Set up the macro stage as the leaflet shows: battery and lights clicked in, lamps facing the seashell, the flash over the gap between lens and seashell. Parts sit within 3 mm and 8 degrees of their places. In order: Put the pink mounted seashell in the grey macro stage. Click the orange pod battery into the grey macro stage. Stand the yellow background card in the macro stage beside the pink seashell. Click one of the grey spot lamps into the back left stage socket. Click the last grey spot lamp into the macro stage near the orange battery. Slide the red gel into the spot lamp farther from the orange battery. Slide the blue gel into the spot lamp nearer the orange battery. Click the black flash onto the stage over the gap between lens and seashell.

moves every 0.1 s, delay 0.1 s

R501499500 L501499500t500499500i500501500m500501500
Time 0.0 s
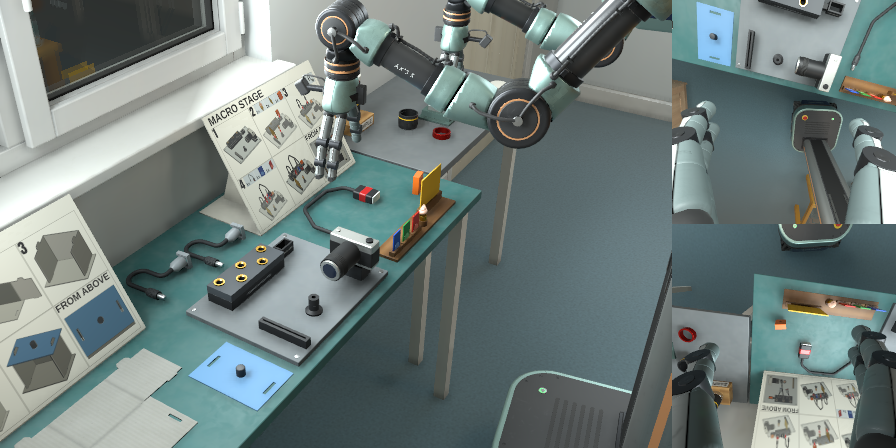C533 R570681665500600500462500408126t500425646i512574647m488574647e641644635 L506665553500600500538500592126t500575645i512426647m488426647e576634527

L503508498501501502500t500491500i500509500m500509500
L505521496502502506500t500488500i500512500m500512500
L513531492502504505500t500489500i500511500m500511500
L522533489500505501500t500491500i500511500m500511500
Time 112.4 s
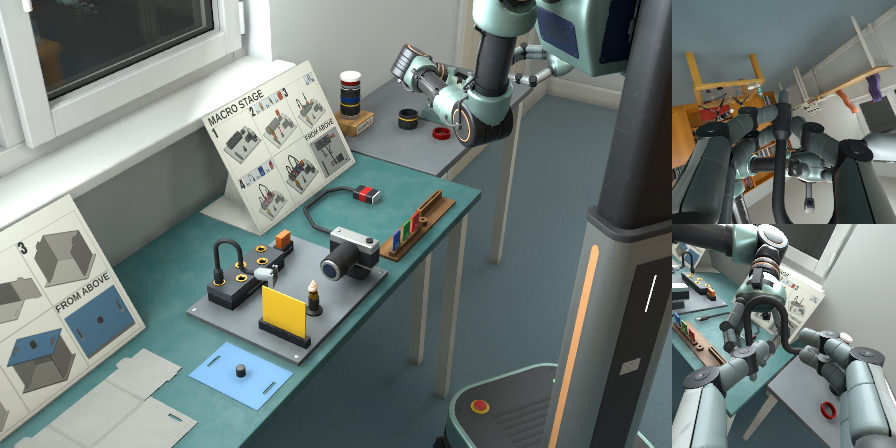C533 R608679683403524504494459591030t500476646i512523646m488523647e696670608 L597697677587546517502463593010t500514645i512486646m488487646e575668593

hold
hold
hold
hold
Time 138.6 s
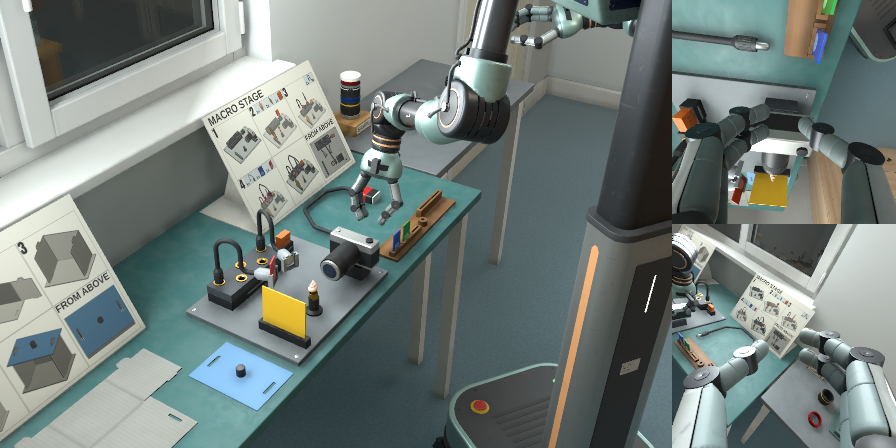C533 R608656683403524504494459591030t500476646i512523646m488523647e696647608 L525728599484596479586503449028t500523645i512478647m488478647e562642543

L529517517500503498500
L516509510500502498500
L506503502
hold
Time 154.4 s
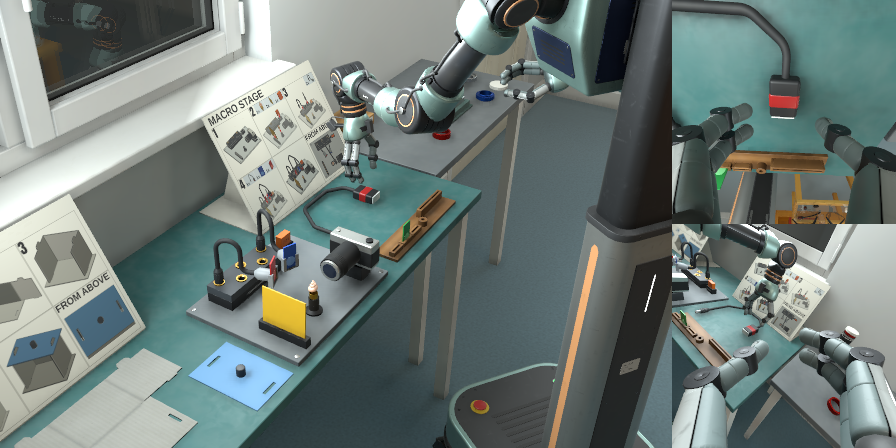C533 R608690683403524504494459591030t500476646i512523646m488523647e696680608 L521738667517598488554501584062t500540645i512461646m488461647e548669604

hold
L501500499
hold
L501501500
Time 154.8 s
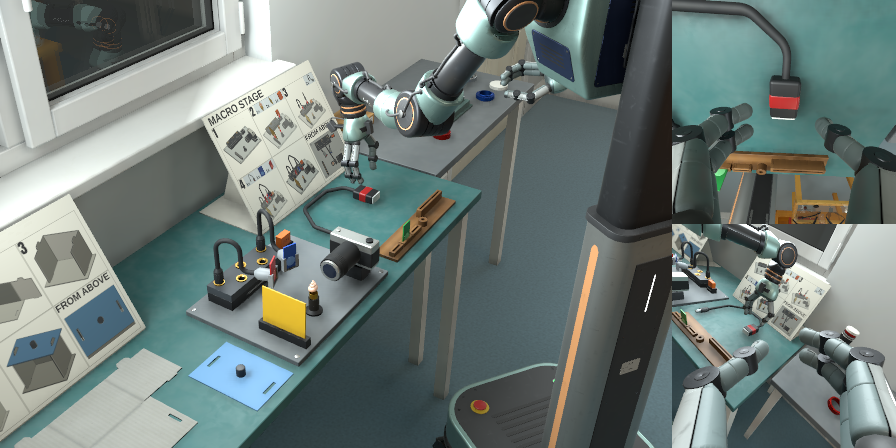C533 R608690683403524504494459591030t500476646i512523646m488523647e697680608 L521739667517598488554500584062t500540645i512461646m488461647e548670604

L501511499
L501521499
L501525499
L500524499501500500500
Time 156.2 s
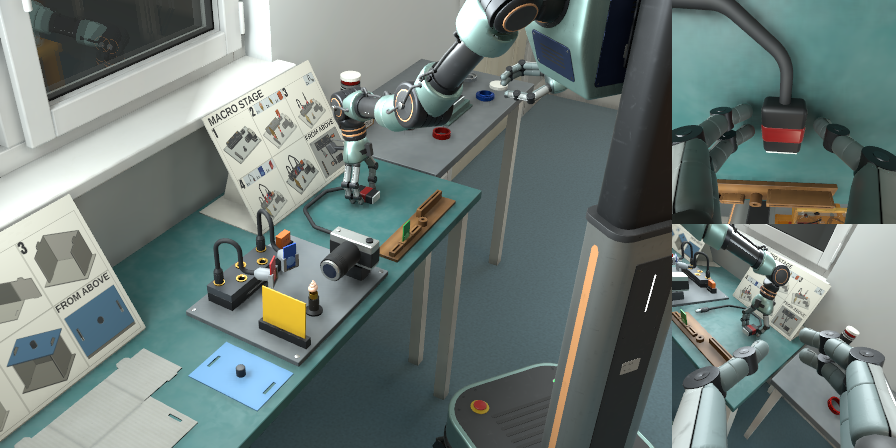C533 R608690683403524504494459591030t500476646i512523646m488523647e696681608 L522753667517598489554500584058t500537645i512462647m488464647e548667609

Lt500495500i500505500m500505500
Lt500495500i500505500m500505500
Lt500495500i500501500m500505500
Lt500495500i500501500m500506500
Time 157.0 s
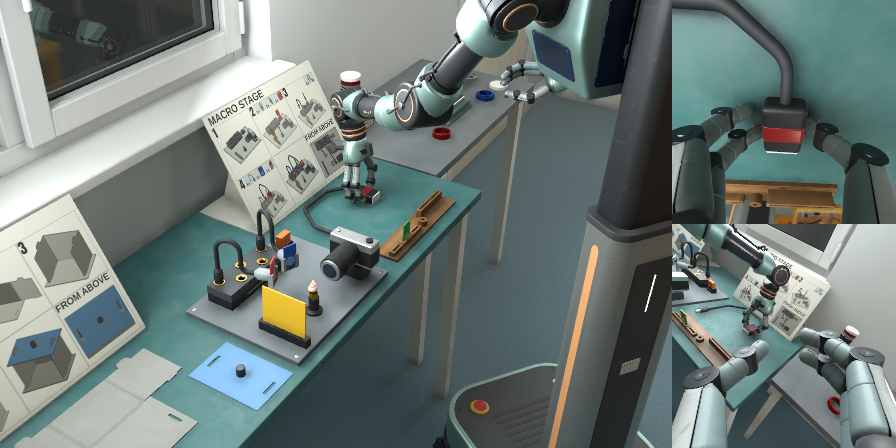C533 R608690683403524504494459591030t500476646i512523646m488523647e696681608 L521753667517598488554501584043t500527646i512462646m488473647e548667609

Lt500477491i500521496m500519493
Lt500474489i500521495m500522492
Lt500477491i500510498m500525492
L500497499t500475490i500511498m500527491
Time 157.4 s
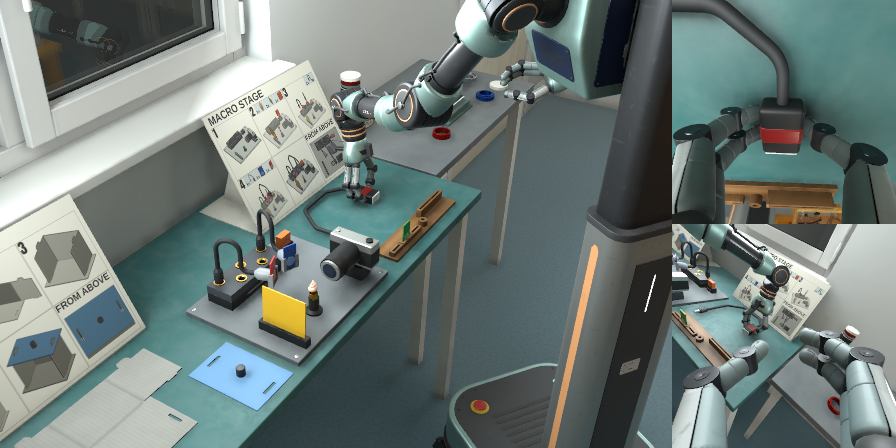C533 R608690683403524504494459591030t500476646i512523646m488523647e696681608 L522754667517598489554500584034t500524644i512472645m488473646e548667609

L500488499t500480493i500507499m500522493
L500478499t500482494i500505500m500521494
L501473499t500483494
L501475499t500482494i500507499m500523493
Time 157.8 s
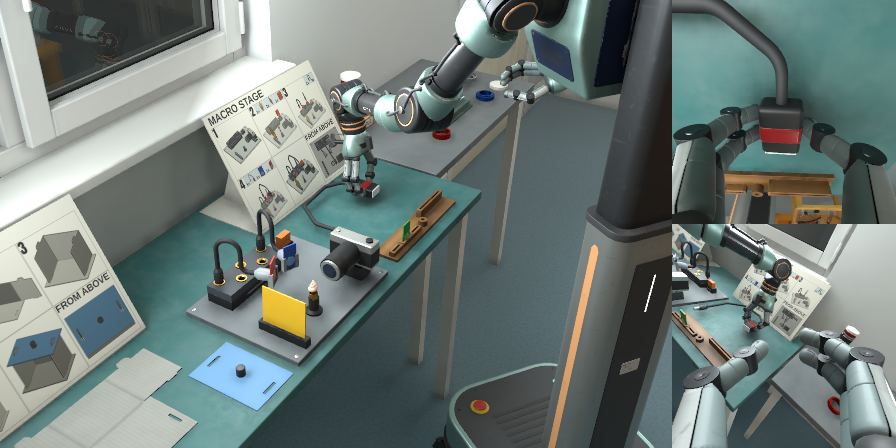C533 R608690683403524504494459591030t500476646i512523646m488523647e696681608 L521748667517598489554500584035t500523644i512471646m488473647e548669607

L501484499t500479493i500510498m500525492
L501494499t500477491i500512497m500527491
Lt500476490i500513497m500528490
hold
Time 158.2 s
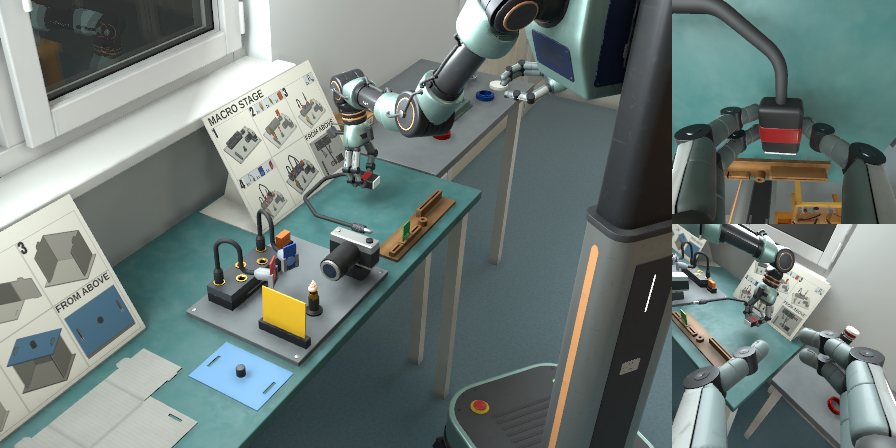C533 R608690683403524504494459591030t500476646i512523646m488523647e697681608 L522743667517598489554500584034t500523645i512471646m488473647e548670604

R502500500501501499500 L501498500500501500500
R513504503507504493500 L503497501502507500500
R525508506513508487500 L507495503505513501500
R534510507516511484500 L509494503507516503500
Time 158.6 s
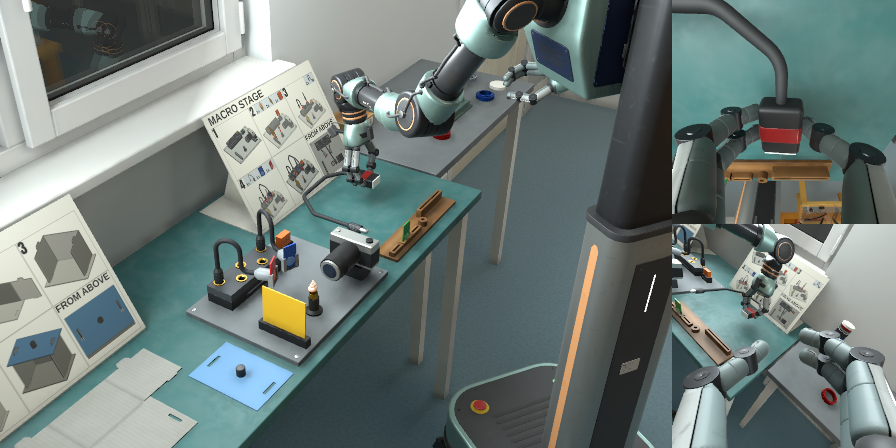C533 R611691685405531510494453588030t500476646i512523646m488523647e699680607 L522742668517598490560498580034t500523645i512471646m488473647e548670604

R538511507518513482500 L510493503508518504500
R540511508519514481500 L510493502508519504500
R539510508519514482500 L509493502508518503500
R535509508517512483500 L509493502508518504500
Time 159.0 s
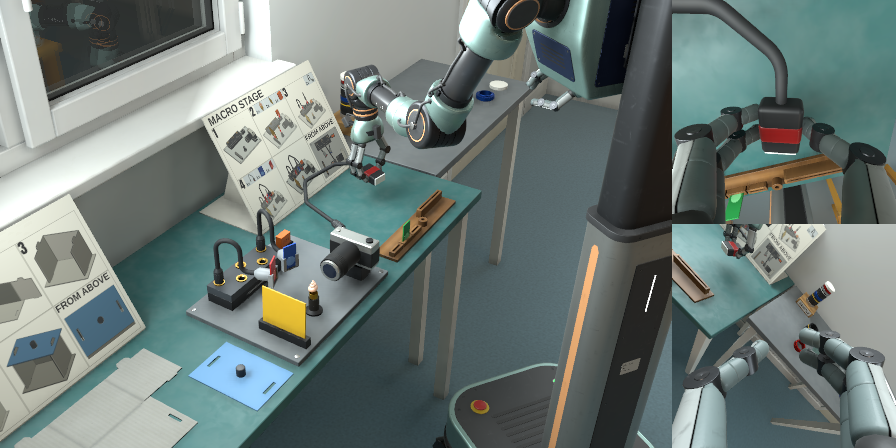C533 R630697689424550541494431572030t500476646i512523646m488523647e714674596 L527739670510600500582492557034t500523645i512471646m488473647e554675598

R527507506514508487500 L510492502508518504500
R517504504509505492500 L511491501508518504500
R506501501503502497500 L510491501508518505500
L511492501509518505500
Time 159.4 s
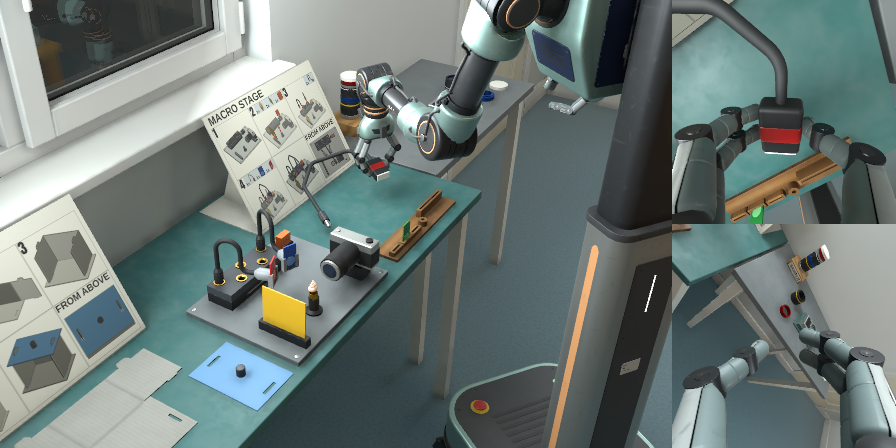C533 R638699692434552553490423563030t500476646i512523646m488523647e717671592 L530736671505600508593492536034t500523645i512471646m488473647e558677594

L511492500509518504500
L511491499508518504500
L511491500508518504500
L511491500508518505500
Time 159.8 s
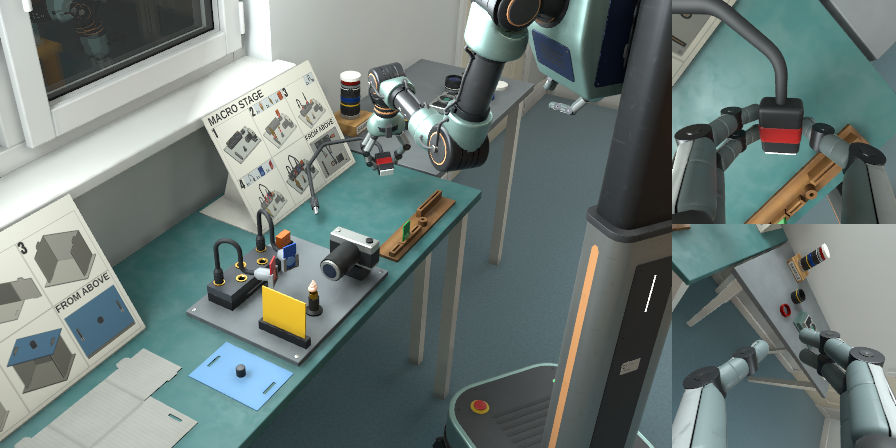C533 R638699692434553553490423563030t500476646i512523646m488523647e717671591 L535733671503598520600496508034t500523645i512471646m488473647e563680587

L511491500508518505500
L512491500508518505500
L512491499509518505500
L511490499509518505500
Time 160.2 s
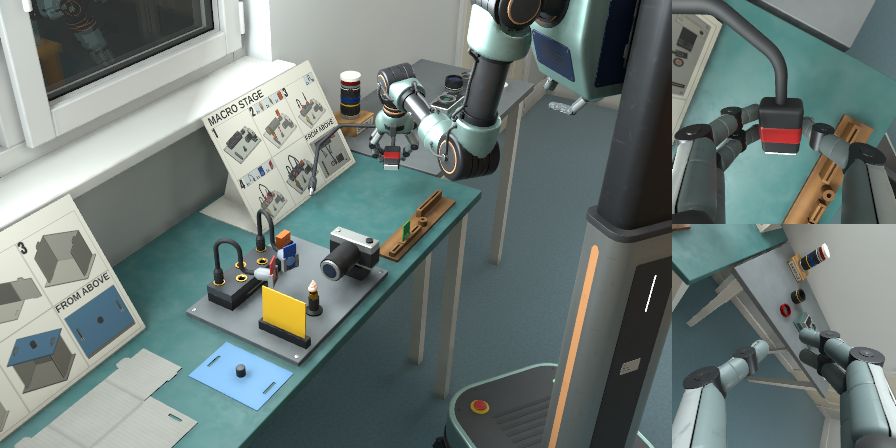C533 R638700692434553553490423563030t500476646i512523646m488523647e717671591 L540729672503595531598504481034t500523645i512471646m488473647e567681581

L511490499508518505500
L512490499508518506500
L512490499508518506500
L512490499509517505500
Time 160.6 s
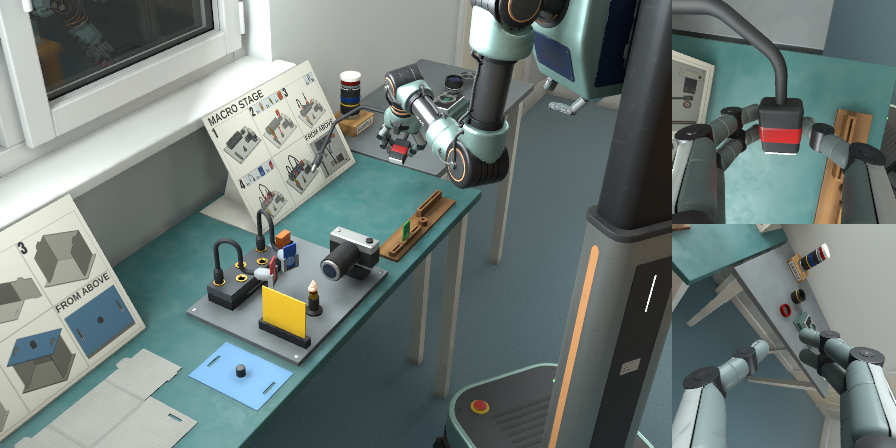C533 R638700692434553553490423563030t500476646i512523646m488523647e716671592 L545725672505591542588515456034t500523645i512471646m488473647e571682575

L512490499509517505500
L511490499509517506500
L511491500509518506500
L512491500508518506500
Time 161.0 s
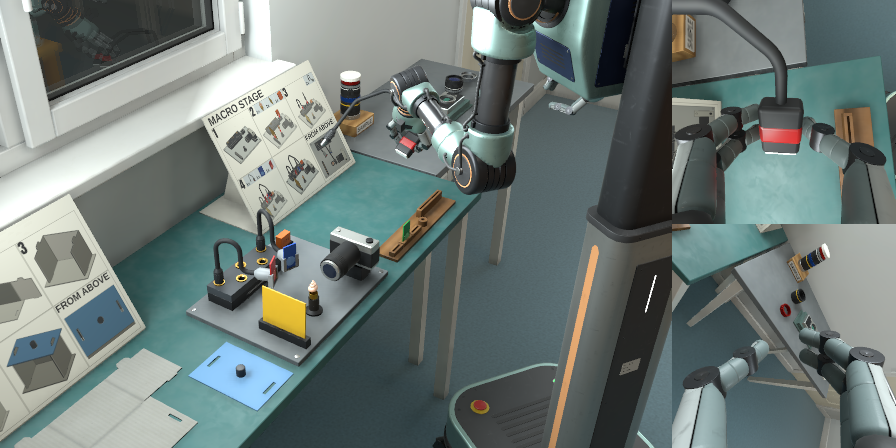C533 R638700692434553553490423563030t500476646i512523646m488523647e716671592 L550721672510585552572529437034t500523645i512471646m488473647e573682569

L512490499508517506500
L512490499509517506500
L511490499509518506500
L511490500509517506500
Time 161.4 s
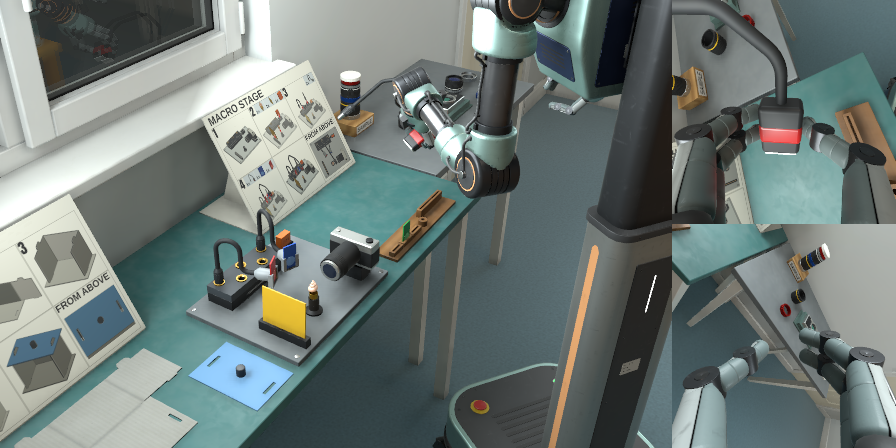C533 R638700692434553553490423563030t500476646i512523646m488523647e716671592 L555717673517579558551544426034t500523645i512471646m488473647e574682565

L511490500509517507500
L510490499508515507500
L508491499506512505500
L504495499504507503500
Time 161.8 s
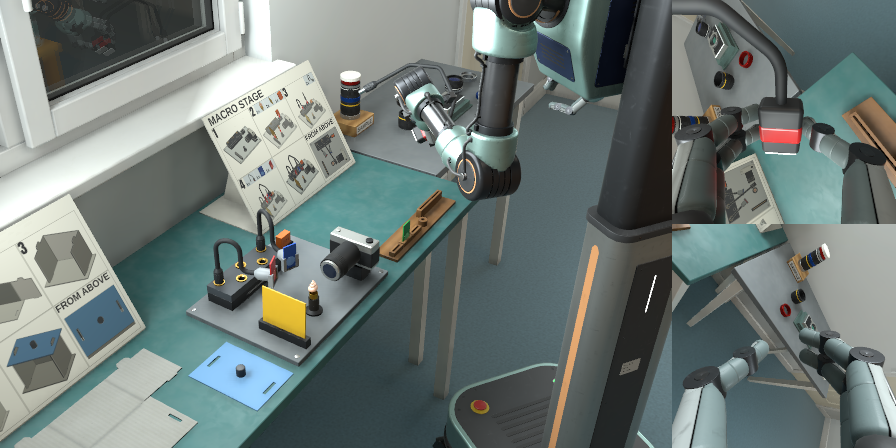C533 R638700692434553553490423563030t500476646i512523646m488523647e716671592 L560713673524574563527557422034t500523645i512471646m488473647e574681563

hold
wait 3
Lt500477491m500529489
L500499499
hold
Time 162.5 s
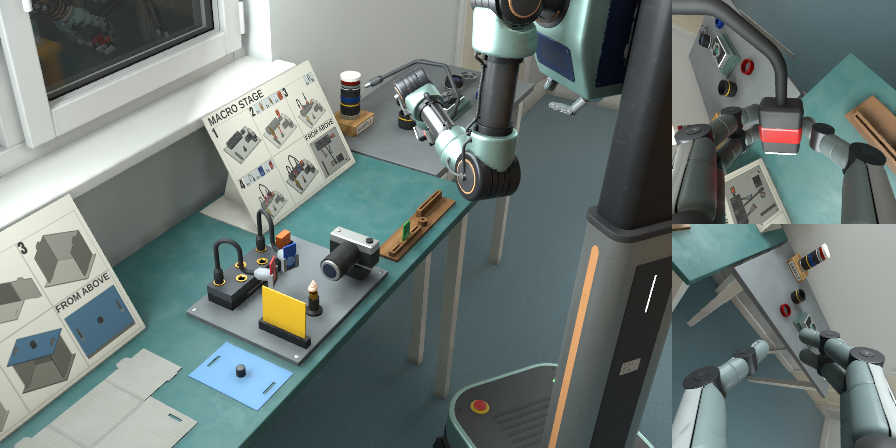C533 R638700691434553553490423563030t500476646i512523646m488523647e716671592 L560713673525573563523559423034t500523645i512471646m488473647e573681562

hold
B499502503
B497506510
B495512521
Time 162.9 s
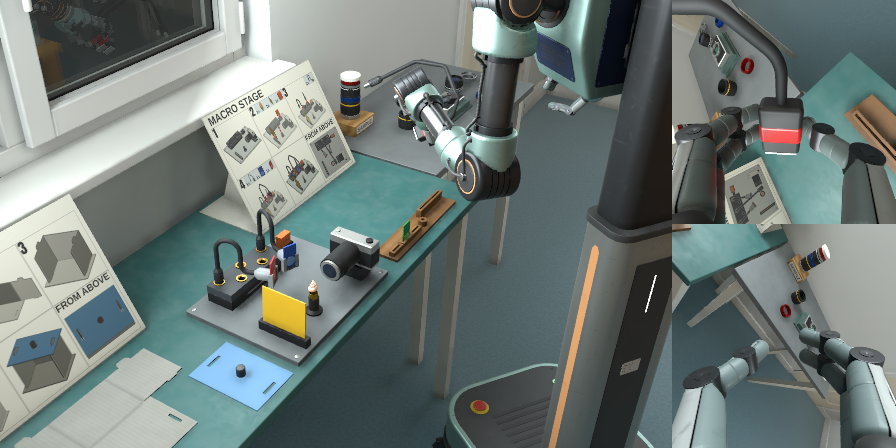C533 R637700691433553553489423563030t500476646i512523646m488523647e716671592 L559713672525573563524559423034t500523645i512471646m488473647e573681562

B492519533
R498498497 B488525544
B485530553
B483535562
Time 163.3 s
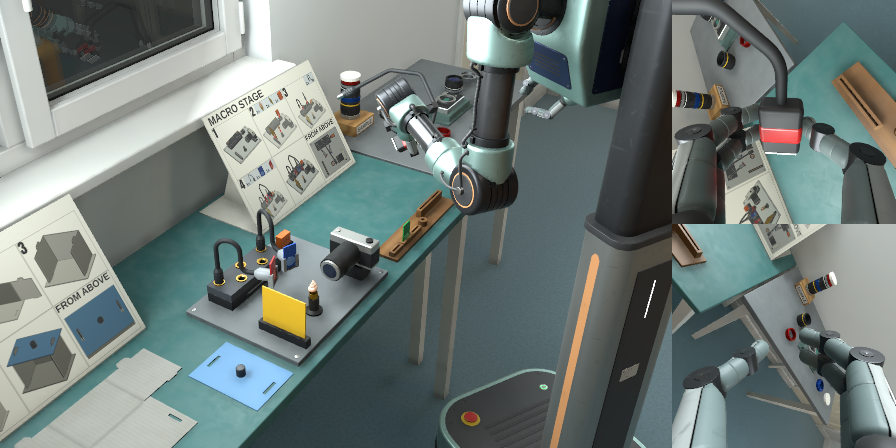C533 R618700684428553545482423562030t500476646i512523646m488523647e709671593 L543713656518573566532559426034t500523645i512471646m488473647e569681550

B482538567
B480541573
B478543577
B478543577
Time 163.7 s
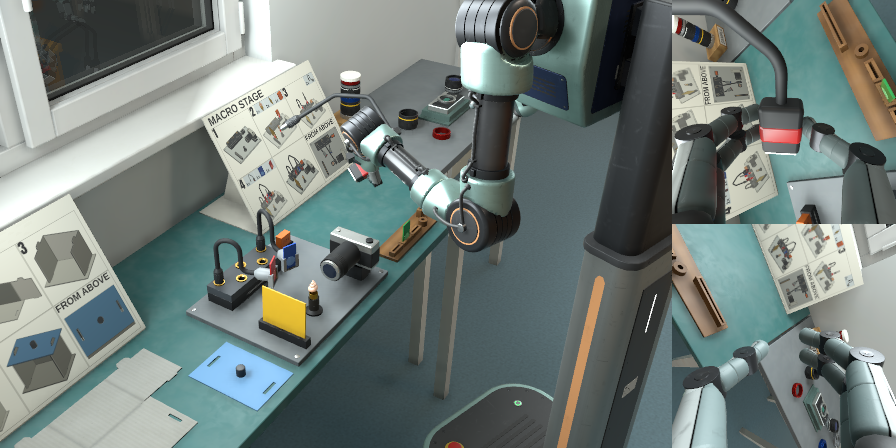C533 R585700663420553529470423556030t500476646i512523646m488523647e693671593 L517713620504573568547559434034t500523645i512471646m488473647e565681523

B478544578
B479542574
B480540572
B481538569
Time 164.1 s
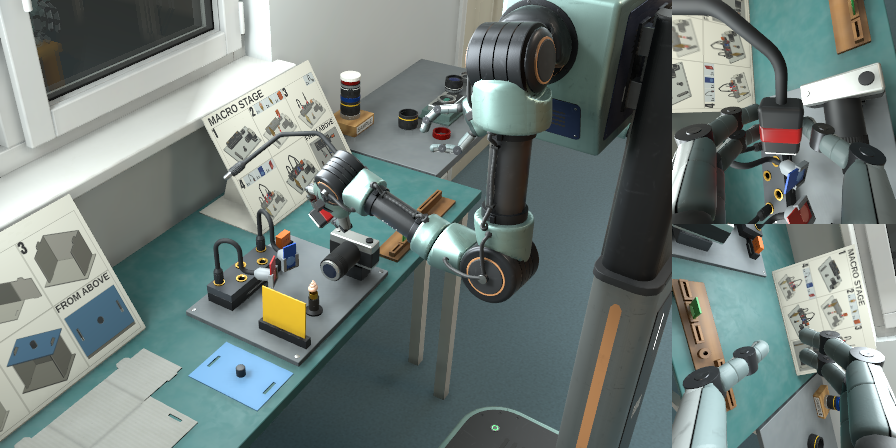C533 R554699631416553510458423548030t500476646i512523646m488523647e676671589 L498713574488573567561559447034t500523645i512471646m488473647e567681491

B483534561
B486529551
B488525544
B492518533
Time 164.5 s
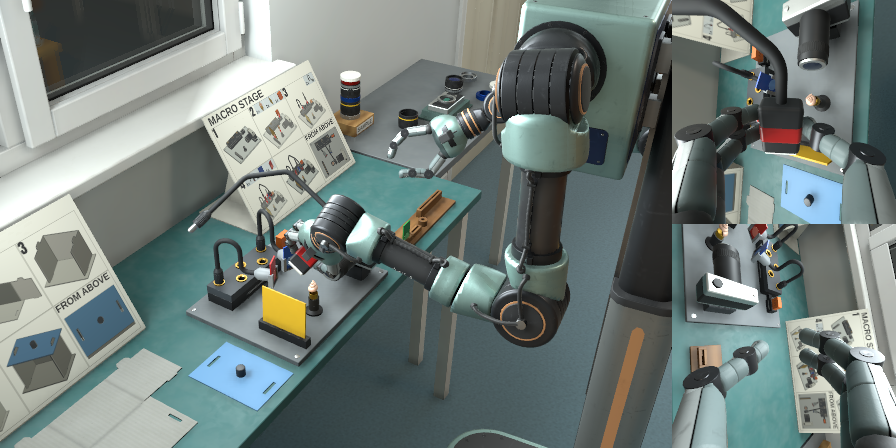C533 R535699604415553496450423540030t500476646i512523646m488523647e662671583 L490713538477573564569559458034t500523645i512471646m488473647e573681467

B495512521
B498505510
hold
hold
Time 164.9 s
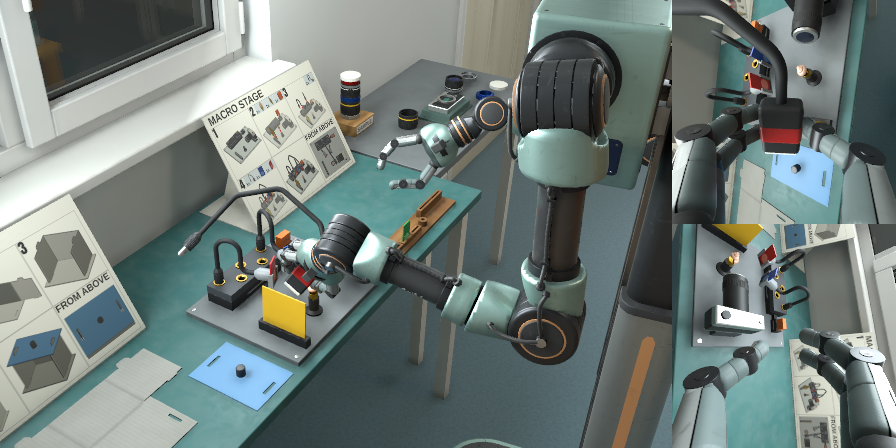C533 R531699595415553491448423537030t500476646i512523646m488523647e657671581 L489713526473573563571559462034t500523645i512471646m488473647e577681458

hold
hold
hold
R487493497504492500500 L501497509505501495500
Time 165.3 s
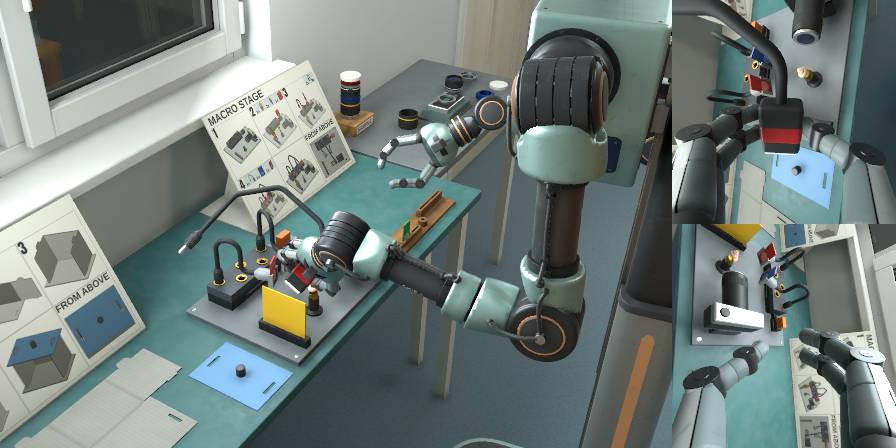C533 R531700596415553491448423537030t500476646i512523646m488523647e657671581 L489713527473573563571559462034t500523645i512471646m488473647e577681458

R472487496508484500500 L501494520509503490500
R462485496509478499500 L499492526511505487500
R460485494508476499500 L498492526512506485500
R459484493508474499500 L498492526513506485500
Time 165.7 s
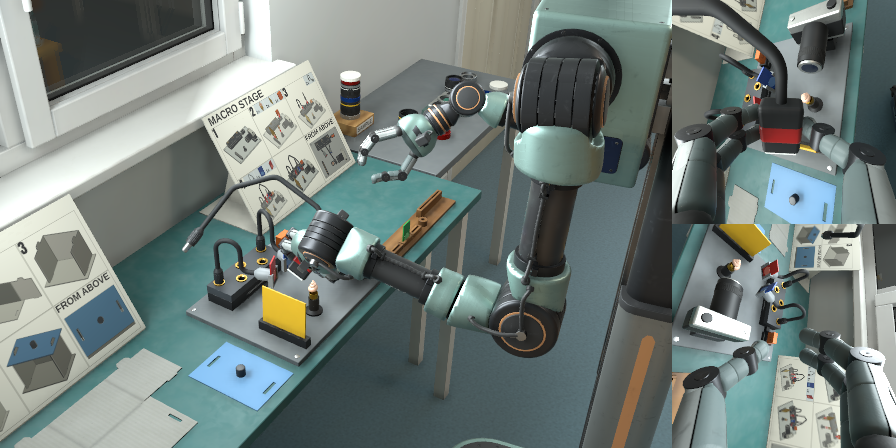C533 R519695594420555476441421515030t500476646i512523646m488523647e644677585 L490710536487567573578552465034t500523645i512471646m488473647e571682461

R460484493508474499500 L499491524513506485500
R462483493508474500500 L500490524513506485500
R464484494508474500500 L501491523512506485500
R463483494507474500500 L503493521512505485500
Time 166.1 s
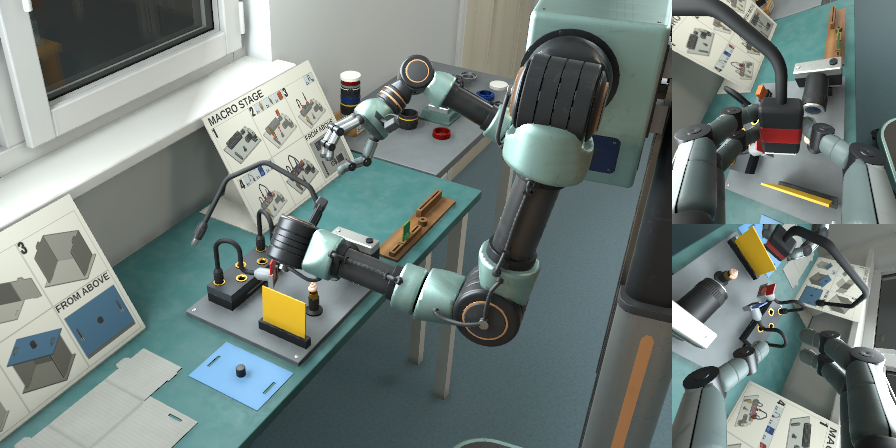C533 R502689591434560454441421482030t500476646i512523646m488523647e614681591 L490707548509553584586539467034t500523645i512471646m488473647e559681467

R464482493507474500500 L504495518512504484500
R464481492507474500500 L507498514511503483500
R465482491507474500500 L509501510509502483500
R466481489507475501500 L512503507508502482500
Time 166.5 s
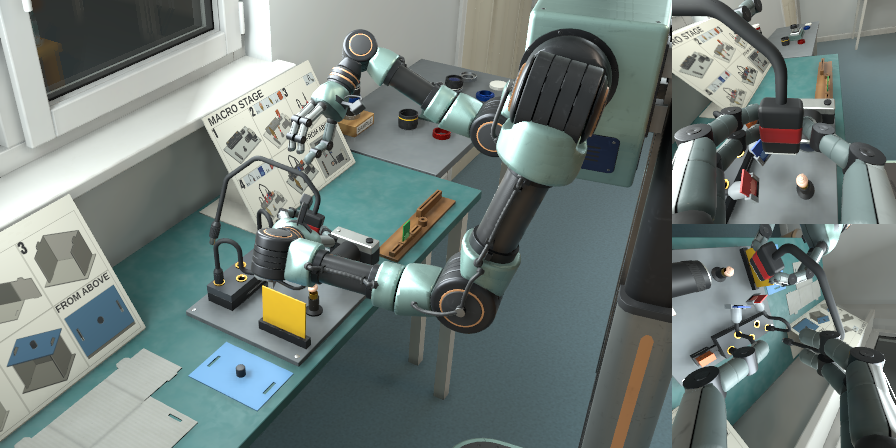C533 R486682588456565439454425453030t500476646i512523646m488523647e584673594 L492705555525534591592522467034t500523645i512471646m488473647e552679472

R468482487508477502500 L513505506508501482500
R478493485506485502500 L509511504506500488500
R488503485503492502500 L506516502503500494500
R496505490 L504511501501500497500
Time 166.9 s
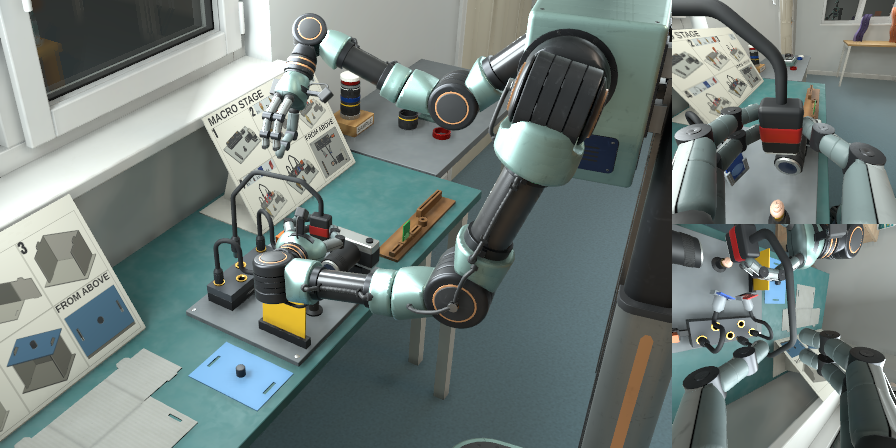C533 R474678582473570434472429436030t500476646i512523646m488523647e563658593 L496709558532519593594505467034t500523645i512471646m488473647e550679474

R500501497 L503503500
hold
hold
R500505498 L500502500500500501500
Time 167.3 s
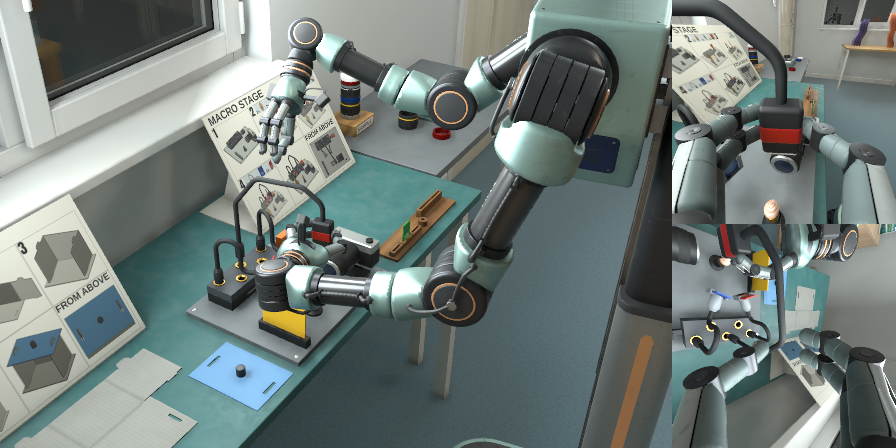C533 R473679580473570434474429435030t500476646i512523646m488523647e561657592 L497711558532518593594503467034t500523645i512471646m488473647e549678474

R499511495 L500506501501501502500
R499514494 L500507501
R499515494 L501506500
R499513495 L501506500
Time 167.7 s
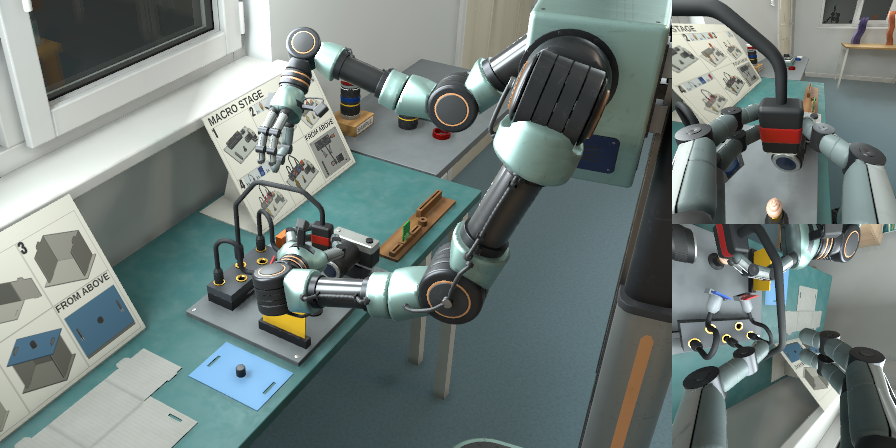C533 R472684578473570434474429435030t500476646i512523646m488523647e562658590 L496714558533518593594505466034t500523645i512471646m488473647e548678475

R500509496 L501506500
R501504498 L501504499
hold
hold
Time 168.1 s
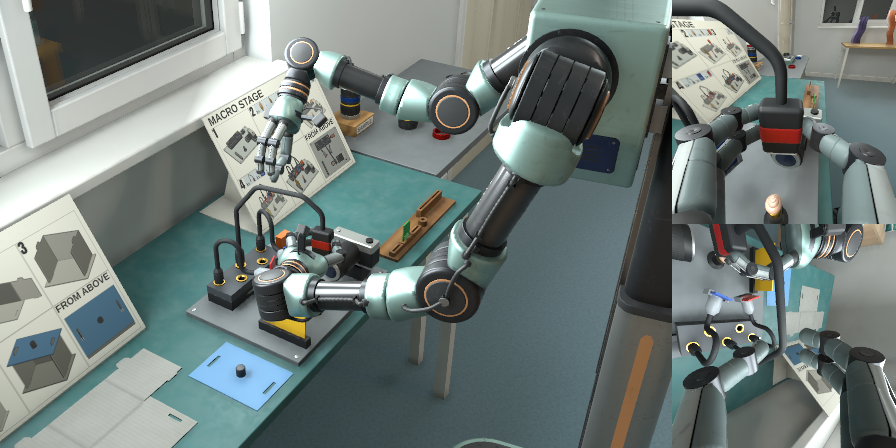C533 R472687577473570434474429435030t500476646i512523646m488523647e562658589 L497716558533518593594505466034t500523645i512471646m488473647e547677476

hold
hold
R499505495501500500500 L501499500
R497511491
R497512489
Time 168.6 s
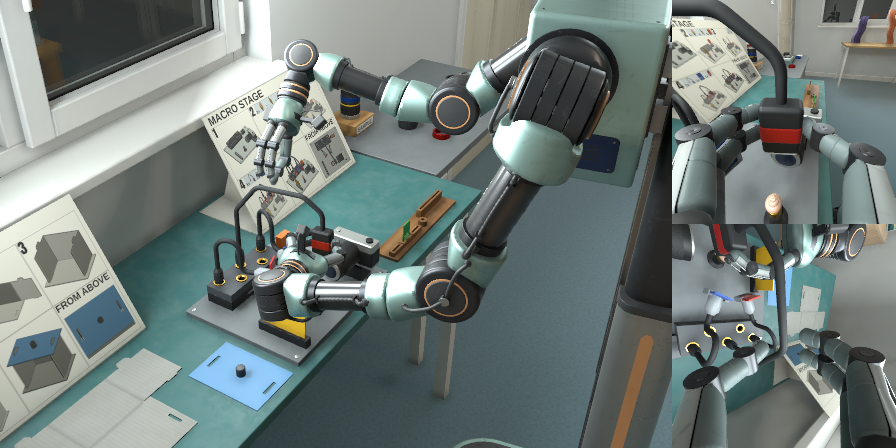C533 R471689576473571435473429434030t500476646i512523646m488523647e562658589 L497717558533518593594505466034t500523645i512471646m488473647e547677476

R497510490 L501499500
R499505494
hold
hold
